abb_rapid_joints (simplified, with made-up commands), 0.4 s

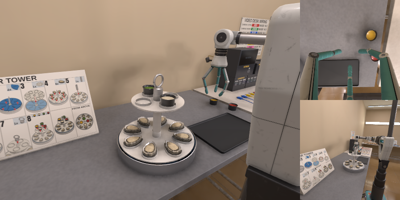R joints 102 96 -98 103 -90 92 -37, 372 -515 942, -1 1 -100, -72 -70 0, 65, tips 0 -39 199, 34 20 200, -34 19 199. Torso joints 344. Base. Camera 14 366 1253, 65 -66 -38, -71 -71 1
MoveAbsJ [101.7,96.1,-97.7,103.0,-90.3,92.1,-37.3], v10, fine, tool0;
g_MoveTo 65.5;
Set_thumb [0.0,-39.3,199.4];
Set_index [33.8,19.6,199.5];
Set_middle [-33.8,19.3,199.5];
Set_torso [343.6];
Set_base [0.0,0.0,0.0];

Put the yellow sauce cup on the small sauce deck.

MoveAbsJ [96.8,91.9,-101.2,83.0,-89.7,82.9,-55.5], v300, fine, tool0;
g_MoveTo 66.0;
Set_thumb [0.0,-39.5,199.4];
Set_index [34.0,19.3,199.6];
Set_middle [-34.5,19.3,199.5];
